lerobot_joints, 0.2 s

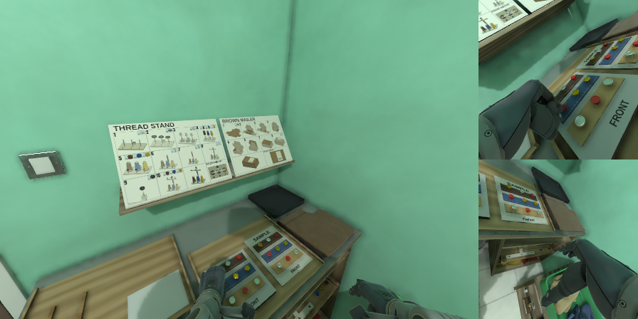R joints 93 15 -56 135 22 -101 -4, 343 -364 107, 5 -4 -100, 95 -31 6, 96, tips 15 -12 123, 21 106 124, 4 106 125, -13 107 122, -28 104 102. L joints 31 27 -82 106 -18 -71 60, 497 10 45, 36 -11 -93, -93 2 -36, 0, tips 21 -44 80, 16 -52 126, 6 -44 74, -10 -40 66, -23 -38 59. Torso joints 533. Base. Camera 121 -10 637, 94 -10 -33, -10 -99 0
{"right_j1.pos": 93.2, "right_j2.pos": 15.1, "right_j3.pos": -56.0, "right_j4.pos": 134.7, "right_j5.pos": 21.8, "right_j6.pos": -101.3, "right_j7.pos": -3.6, "right_grip.pos": 100, "right_thumb_x.pos": 15.0, "right_thumb_y.pos": -12.0, "right_thumb_z.pos": 123.1, "right_index_x.pos": 21.1, "right_index_y.pos": 105.6, "right_index_z.pos": 124.2, "right_middle_x.pos": 4.0, "right_middle_y.pos": 106.3, "right_middle_z.pos": 125.3, "right_ring_x.pos": -12.5, "right_ring_y.pos": 106.7, "right_ring_z.pos": 121.6, "right_little_x.pos": -28.1, "right_little_y.pos": 104.4, "right_little_z.pos": 102.2, "left_j1.pos": 30.9, "left_j2.pos": 27.1, "left_j3.pos": -82.1, "left_j4.pos": 106.0, "left_j5.pos": -17.8, "left_j6.pos": -70.8, "left_j7.pos": 60.1, "left_grip.pos": 0, "left_thumb_x.pos": 21.1, "left_thumb_y.pos": -43.7, "left_thumb_z.pos": 80.3, "left_index_x.pos": 16.4, "left_index_y.pos": -52.5, "left_index_z.pos": 125.8, "left_middle_x.pos": 6.1, "left_middle_y.pos": -43.6, "left_middle_z.pos": 74.2, "left_ring_x.pos": -10.2, "left_ring_y.pos": -40.1, "left_ring_z.pos": 66.3, "left_little_x.pos": -22.5, "left_little_y.pos": -38.4, "left_little_z.pos": 59.4, "t1.pos": 533.3, "forward.pos": 0.0, "left.pos": 0.0, "turn_left.pos": 0.0}

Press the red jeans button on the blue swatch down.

{"right_j1.pos": 92.7, "right_j2.pos": 15.7, "right_j3.pos": -55.9, "right_j4.pos": 134.6, "right_j5.pos": 22.0, "right_j6.pos": -101.4, "right_j7.pos": -3.0, "right_grip.pos": 100, "right_thumb_x.pos": 14.9, "right_thumb_y.pos": -12.0, "right_thumb_z.pos": 123.1, "right_index_x.pos": 21.1, "right_index_y.pos": 105.6, "right_index_z.pos": 124.3, "right_middle_x.pos": 3.9, "right_middle_y.pos": 106.3, "right_middle_z.pos": 125.3, "right_ring_x.pos": -12.6, "right_ring_y.pos": 106.7, "right_ring_z.pos": 121.6, "right_little_x.pos": -28.2, "right_little_y.pos": 104.3, "right_little_z.pos": 102.2, "left_j1.pos": 30.5, "left_j2.pos": 27.0, "left_j3.pos": -82.1, "left_j4.pos": 103.9, "left_j5.pos": -16.8, "left_j6.pos": -70.5, "left_j7.pos": 60.3, "left_grip.pos": 0, "left_thumb_x.pos": 21.2, "left_thumb_y.pos": -43.8, "left_thumb_z.pos": 80.0, "left_index_x.pos": 18.4, "left_index_y.pos": -42.5, "left_index_z.pos": 122.8, "left_middle_x.pos": 6.1, "left_middle_y.pos": -43.4, "left_middle_z.pos": 74.5, "left_ring_x.pos": -10.4, "left_ring_y.pos": -40.0, "left_ring_z.pos": 65.7, "left_little_x.pos": -22.5, "left_little_y.pos": -38.4, "left_little_z.pos": 59.3, "t1.pos": 532.4, "forward.pos": 0.1, "left.pos": 0.0, "turn_left.pos": 0.0}
